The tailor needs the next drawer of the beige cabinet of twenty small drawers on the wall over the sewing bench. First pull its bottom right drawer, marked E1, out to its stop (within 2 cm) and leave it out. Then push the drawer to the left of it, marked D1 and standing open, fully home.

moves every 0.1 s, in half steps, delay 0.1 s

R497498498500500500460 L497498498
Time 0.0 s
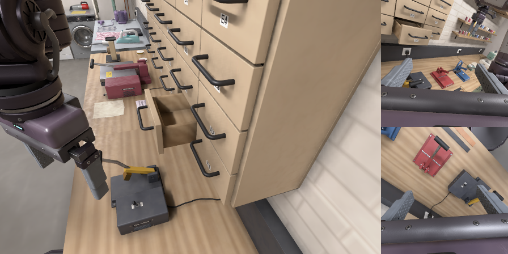C539 R453565306500600500411500546110e379518326 L347566413589507455459469414110e239621437

R498500499498498499460
R504502501494496498460
R512508503488492499500
R524514507479488498460e512502503
R534520514473484496460e512504501
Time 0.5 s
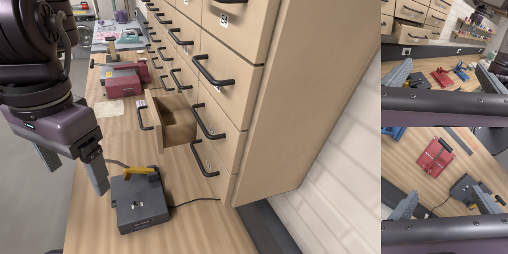C539 R456567306500600493409503542086e380518326 L346566412589507455459469414110e240621438

R543524522472480495460e513504506
R554530531473478494462e513504513
R561536542475476490500e512504518
R566540552483474486500e512506515
R568540560490472483500e510506510
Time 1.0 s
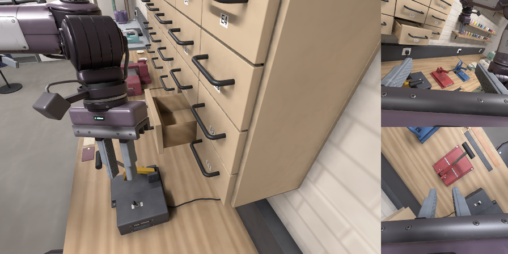C539 R471575315510595470403516520027e383519328 L347566413589507455459469414110e239621438

R563540560498472482500e508502498
R559538559506472480500e506498485
R551532554512472479500e499496477
R542524545516472480500e487496487
R534518540519472479500e478494500
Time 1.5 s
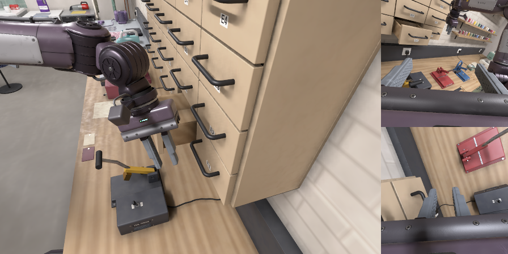C539 R488586331534591477406533495027e385520327 L347566412589507455459469414110e239621437

R527514535521474480500e479494505
R520512531521474483500e488496504
R516510526521474483500e493498500
R515506520523476484500e497498498
R512504515523476484500e503500495
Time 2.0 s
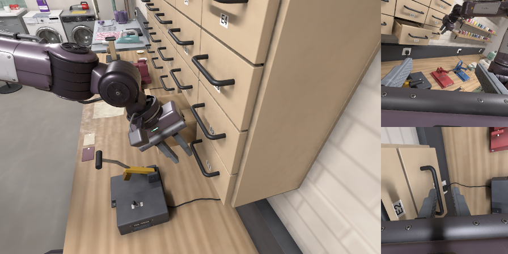C539 R496590341551586505416551481027e381518327 L347566413589507455459469414110e239621438

R508502513522478486500e506502494
R505500511519482486500e510504492 L497500498
R503500507515486488500e512504493
R502500504513488492500e513504495
R501498503509490494500
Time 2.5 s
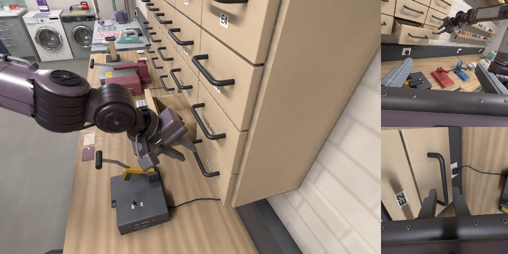C539 R498591344558576529427564478027e382519325 L347566412589507455459469414110e239621438

R497496501505494496500e508502506
hold
R496498499
hold
hold
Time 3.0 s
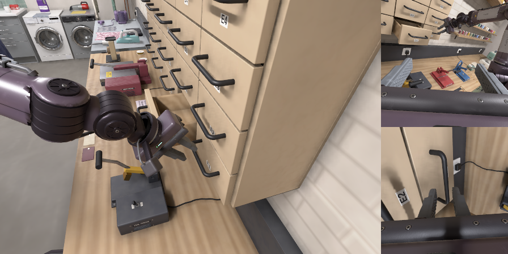C539 R499591345559574533429567477027e383519325 L347566413589507455459469414110e239621437

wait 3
R495496497
hold
R494496498
hold
hold
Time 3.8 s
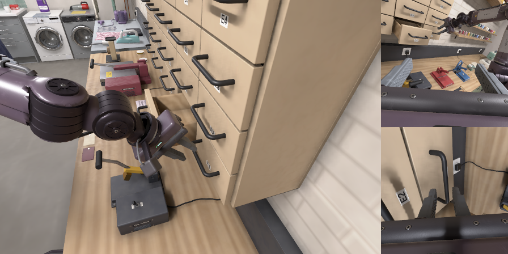C539 R498591345559574533429567477027e383519325 L347566412589507455459469414110e239621437

R506510502e518508517
R517524507e531516533
R525534512e543522544
R528538516e545528547
R523530513e537526537
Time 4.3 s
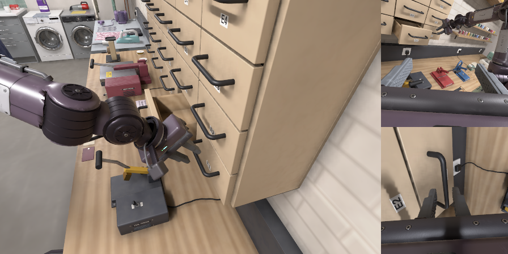C539 R502595346559574533429567477027e388522331 L346566412589507455459469414110e239621437

R513520506501500498474e526520525
R503508502501500498500e515512517
R497502501e509508516
Re507506512
hold
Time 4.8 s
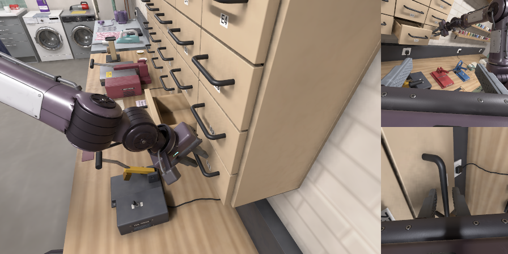C539 R506601349559574534429567478027e394526338 L347566412589507455459469414110e239621437

hold
hold
hold
hold
R491498496
R481496492
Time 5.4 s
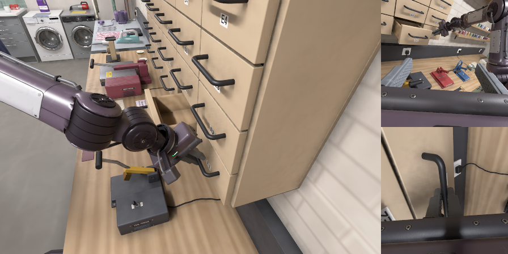C539 R506601349559574534429567477010e394526338 L347566412589507455459469414110e239621437

R461498486e479494517
R439498480e470494530
R414498473e460494534
R405498469e459498540
R411498471e460496534
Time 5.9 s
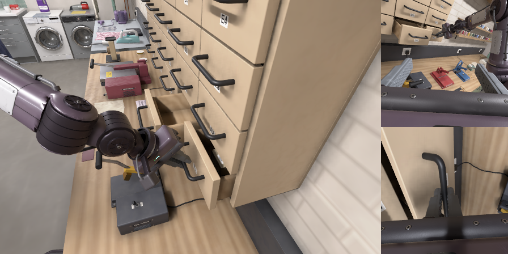C539 R494601345559573534430568477010e386524343 L347567413589507455459469414110e239621437

R423498474e456492519
R432498478e460496516
R440498481e471504529
R451498484e480506525
R460498487e484502513
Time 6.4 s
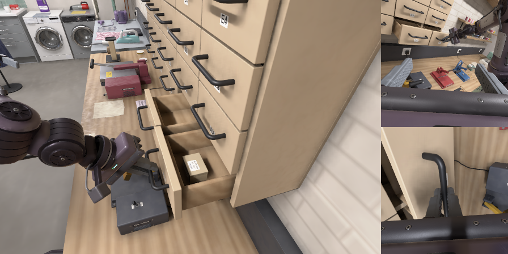C539 R475601339559573534430567477010e375523350 L347566413589507455459469414110e240621437

R471498490e487500505
R480498494
hold
R488498497
hold
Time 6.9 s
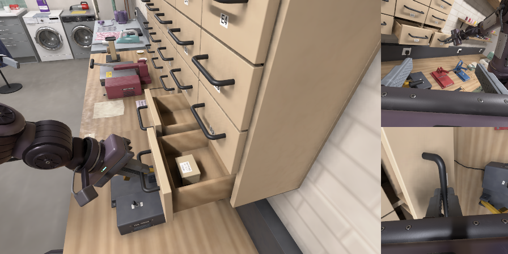C539 R472601338560573534430568477010e371523352 L347567413589507455459469414110e239621437

hold
R492498497501500503511
R496498499501500503516
R497498498
hold
hold
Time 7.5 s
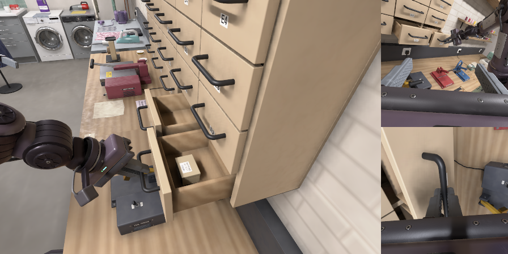C539 R472601338559573534429567477014e372523352 L346566412589507455459469414110e239621437

hold
hold
R498498499
R489486498
R478474497500498500500e483504515
R467464509502488501500e487506515
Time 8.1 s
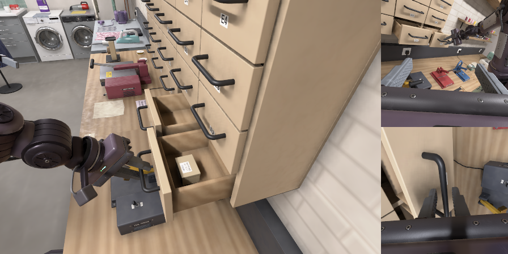C539 R471600338559574534429567477026e371523352 L347567413589507455459469414110e239621437

R465460527504478505500
R469464546506470506500
R473472561507466504500
R476480575506464502500
R478484589504466501500e493494486
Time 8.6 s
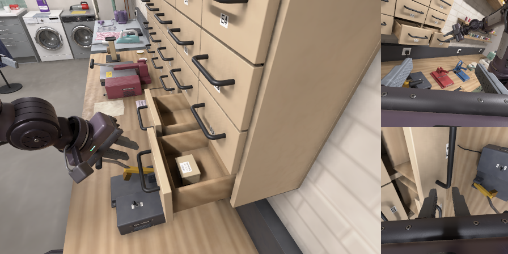C539 R463591347547574548433565465026e368521350 L346566413589507455459469414110e239621437

R482490594506470499500
R484496595507474497474
R488502593505476496500
R493506589503480492500
R500508582504482491500
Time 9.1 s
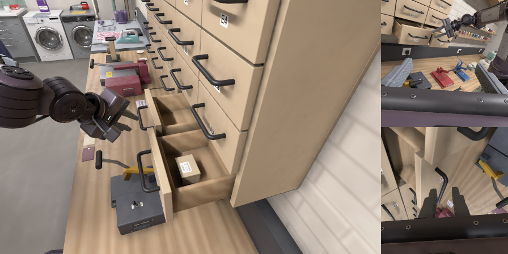C539 R458589373533571562446568451019e367522351 L346566413589507455459469414110e239621437

R505508571504486491500
R513508552502490489500
R517506538501492488500
R517502521501494491500e514506505
R512500508501498496500
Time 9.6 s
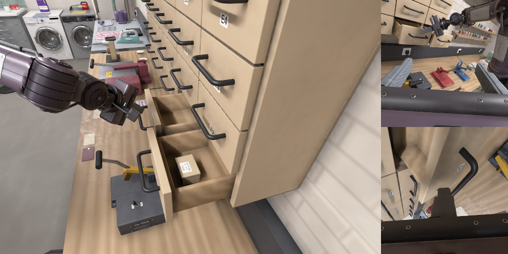C539 R461591392531567567459573446000e369525357 L346566413589507455459469414110e239621437

R506496499499500497500
R499498497
hold
hold
hold
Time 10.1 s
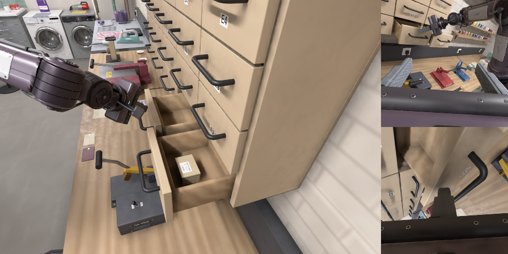C539 R463592393532567567462574445000e370525357 L346566413589507455459469414110e239621438

hold
hold
R499500497
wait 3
R506498499502502497500
R517498504503504492500
R532498510503510488500
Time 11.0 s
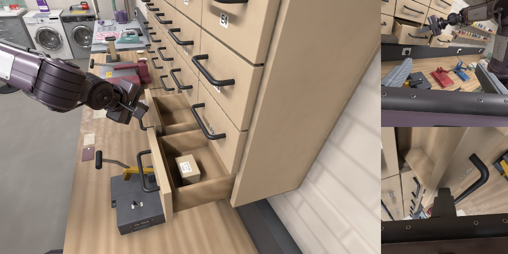C539 R464592393534565568462575446000e371526357 L346566413589507455459469414110e240621438

R552498516507514483500
R569498520507518478500
R575496522508520477500
R571496519510520475500
R564496517508518477500
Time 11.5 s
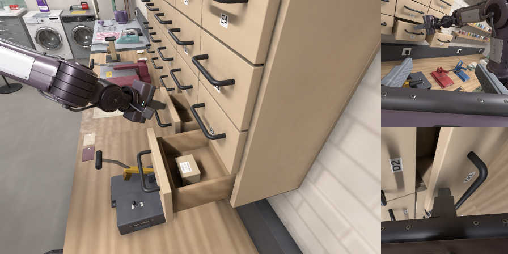C539 R479592399554554565469584456000e372530363 L346567413589507455459469414110e240621438

R554494513506516480500
R547494510506514485500
R537494506506510487500
R529496503504508491500
R519502501502506494500
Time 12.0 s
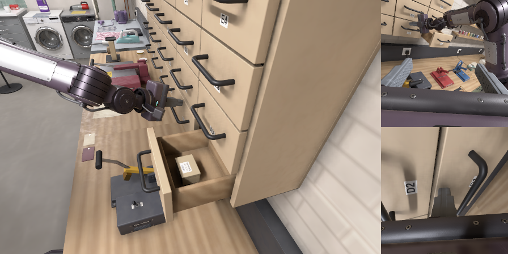C539 R493591402570540559478591465000e374535369 L346566413589507455459469414110e240621438

R509502501
hold
hold
hold
hold
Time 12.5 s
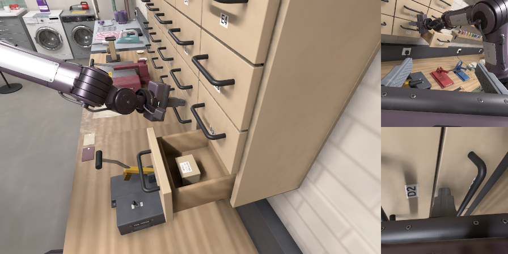C539 R494591403571539558479591466000e375536370 L346566413589507455459469414110e239621438

R496498492
R482494483
R456490468500500500500e465482491
R438482456501500498540
R435478453500500500540e453476480
R444482462500500500540e462470467
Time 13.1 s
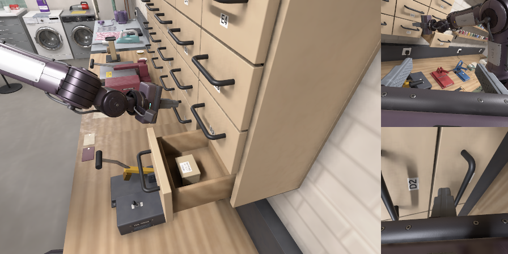C539 R487589397572538558479592466000e367533368 L347567413589507455459469414110e240621438

R464490475500500500540e475474466
R481496485499500502540e487484477
R494500494499500502540e494494491
R499500497500500500540
R499500497500500500540
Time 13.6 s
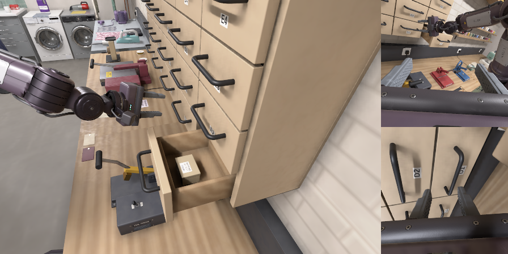C539 R477587391572538558479591466052e360527361 L346566413589507455459469414110e239621437

R498496496500500500540
R496496495500500500529
hold
hold
hold
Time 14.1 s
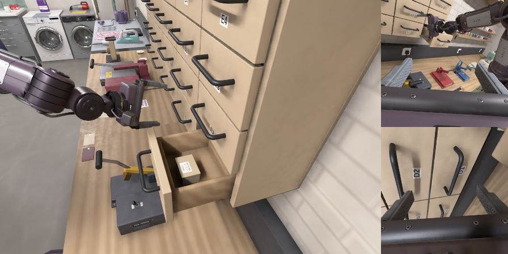C539 R477587391572539558479591465110e360527361 L346566413589507455459469414110e239621438

hold
hold
hold
hold
hold
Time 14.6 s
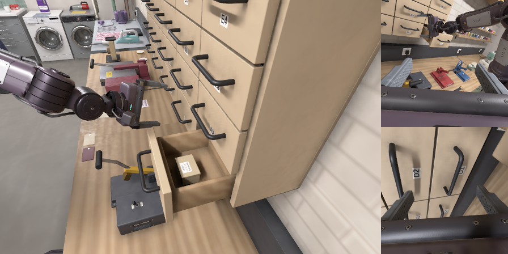C539 R477587391572539558479591465110e360527361 L346566413589507455459469414110e239621438

hold
hold
hold
hold
hold
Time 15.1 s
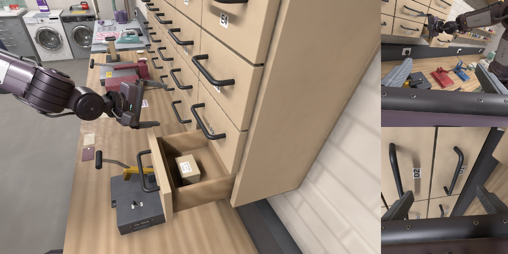C539 R477587391572539558479591465110e360527361 L346566413589507455459469414110e239621438

done
